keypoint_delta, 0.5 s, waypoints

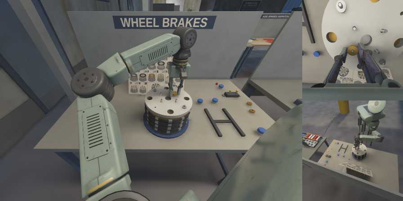R 123 325 462, 0 100 0, -100 0 -6, 29. Base. Head -34 40. Camera 507, 0 64 77, 100 0 0

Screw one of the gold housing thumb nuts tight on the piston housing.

R500500499479501474518500526 B500500500 E500500
